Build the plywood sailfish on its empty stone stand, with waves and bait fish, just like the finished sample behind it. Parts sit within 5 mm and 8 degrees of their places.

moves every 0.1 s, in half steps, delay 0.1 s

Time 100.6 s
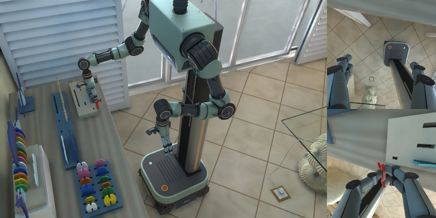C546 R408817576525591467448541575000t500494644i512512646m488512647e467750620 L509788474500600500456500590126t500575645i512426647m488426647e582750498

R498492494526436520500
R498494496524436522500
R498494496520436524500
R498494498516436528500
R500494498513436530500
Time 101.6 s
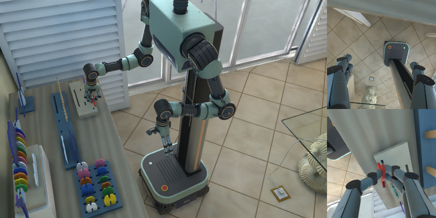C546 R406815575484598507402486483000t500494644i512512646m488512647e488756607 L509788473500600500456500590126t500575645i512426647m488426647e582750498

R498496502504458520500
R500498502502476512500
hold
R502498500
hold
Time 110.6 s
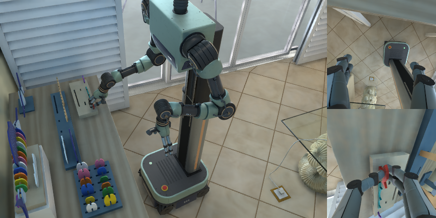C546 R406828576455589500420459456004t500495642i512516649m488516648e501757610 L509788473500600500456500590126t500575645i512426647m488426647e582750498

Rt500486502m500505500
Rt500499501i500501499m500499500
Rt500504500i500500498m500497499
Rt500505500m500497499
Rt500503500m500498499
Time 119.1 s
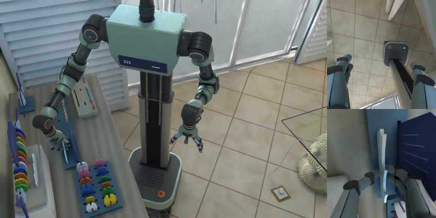C546 R376829493520598507591479535012t500488645i512517646m488516647e394746558 L539788469500600500404500527126t500575645i512426647m488426647e570750539

Rt500510496i500495500m500495500
hold
Rt500508497
R502498502500498500500t500507498i500496500m500496499
Rt500508497i500494499m500493498
Rt500507497i500491498m500491497
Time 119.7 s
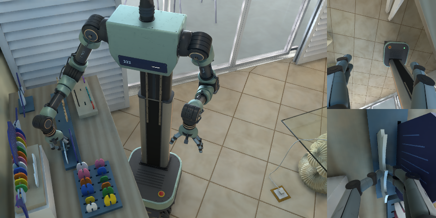C546 R375829494520598507591479536002t500495643i512514647m488514647e394746558 L539788469500600500404500527126t500575645i512426647m488426647e570750539

Ri500488497m500488496
Ri500487496m500487496
Ri500486495m500486495
hold
hold
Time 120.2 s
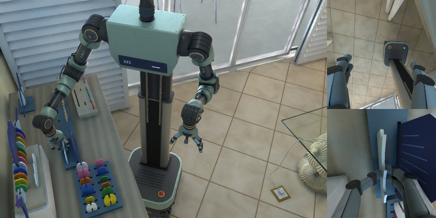C546 R375829494520598507591479536001t500493644i512511648m488511647e394746558 L540788469500600500404500527126t500575645i512426647m488426647e570750539

R500456500
R500414500
R500384500500502500500
R502380502500508500500
R502382500500524500500
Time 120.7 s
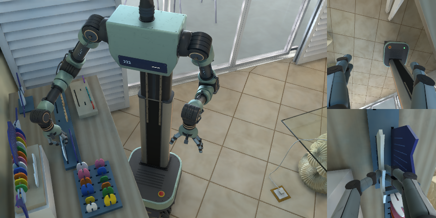C546 R375811493520598507591479535001t500493644i512510647m488510647e384738565 L539788469500600500404500527126t500575645i512426647m488426647e570750539

R504396500500542500500
R508424498502558498500
R510456498502568498500
R510484498500574498500
R508496498500574500500
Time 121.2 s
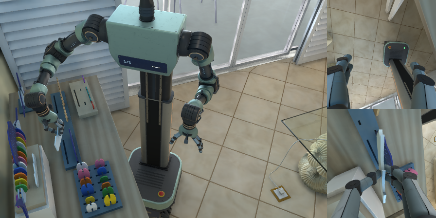C546 R376792493521598499597479491001t500493644i512510647m488510647e370721572 L539788469500600500404500527126t500575645i512426647m488426647e570750539

R510500500500572500500
R514500502500572498500
R516502504500574498500
R518502504500574498500
R520500506502574500500
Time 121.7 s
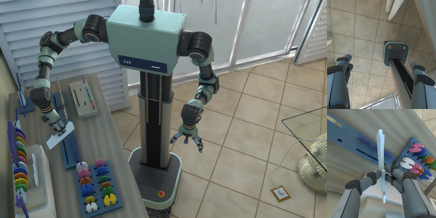C546 R379793492516598487573479435001t500493644i512510647m488510647e367713577 L539788469500600500404500527126t500575645i512426647m488426647e570750539

R522500508502574500500
R524500508500576500500
R524502510500574498500
R526502514500574498500
R528502516500572498500
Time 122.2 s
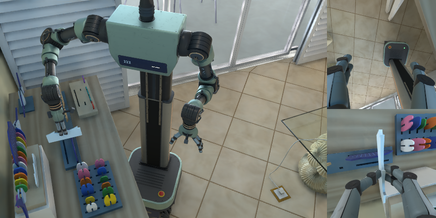C546 R384794494506598480518479404001t500493644i512510647m488510647e370714582 L539788469500600500404500527126t500575645i512426647m488426647e570750539

R530502517500574500500
R532500519500574500500
R534500521500574500500
R534502521500572498500
R534502523500574498500
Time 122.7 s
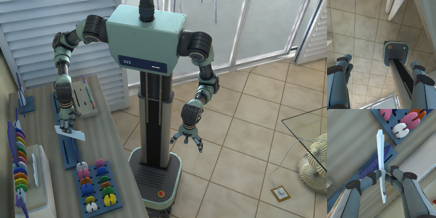C546 R391794499493598480456479413001t500493644i512510647m488510647e385727588 L539788469500600500404500527126t500575645i512426647m488426647e570750539

R534502523500572498500
R532500521500564500500
R526500516500552500500
R516500508500532500500
R504500504
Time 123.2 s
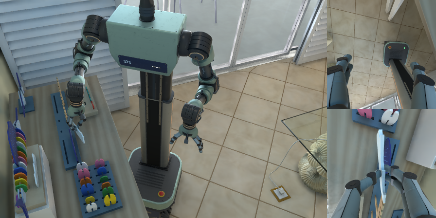C546 R399795504485598486416480449001t500493644i512510647m488510647e406739591 L540788469500600500404500527126t500575645i512426647m488426647e570750539

hold
hold
R500498500500500500500
hold
R502498500 B498498500
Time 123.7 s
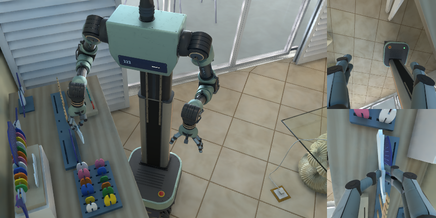C546 R399795504484598486416480450001t500493644i512510647m488510647e406739591 L539788469500600500404500527126t500575645i512426647m488426647e570750539

B492494498
B482488495
B472481491
B464475489
B455470486
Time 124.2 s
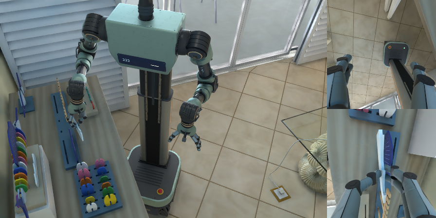C546 R395795514484598487415480452001t500493644i512510647m488510647e403739605 L535789477500600501404500529126t500575645i512426647m488426647e566750550

B450467485
B445464483
B443462483
B441461482
B442462482
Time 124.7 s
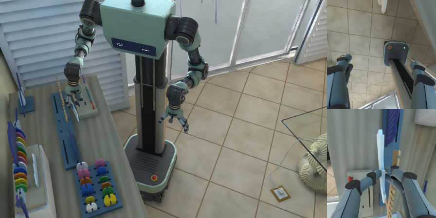C546 R383795551483598488412480457001t500493644i512510647m488510647e397739642 L521788506500600500406500534126t500575645i512426647m488426647e556750577

B444463482
B449466484
B454469486
B461474488
B471480491
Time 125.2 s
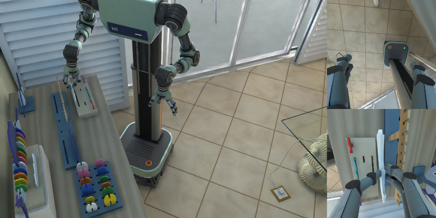C546 R374795589483598488410480462001t500493644i512510647m488510647e393739676 L509788536500600500408500539126t500575645i512426647m488426647e548750603

B479486493
B488492496
hold
hold
hold
